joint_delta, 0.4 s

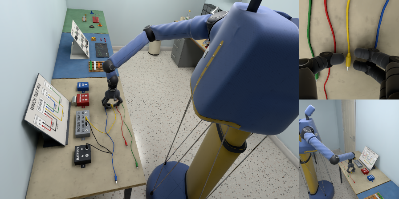R joints 60 41 -92 96 -71 -28 117, 668 -244 11, 3 -5 -100, 91 43 0, 17, tips 0 -21 158, 15 19 160, -15 19 160. Torso joints 931. Base. Camera 407 807 1017, -1 -77 -64, -99 -9 13

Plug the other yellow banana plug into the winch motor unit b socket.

R494497499491509497492501t500500500i500500500m500500500 B500500500
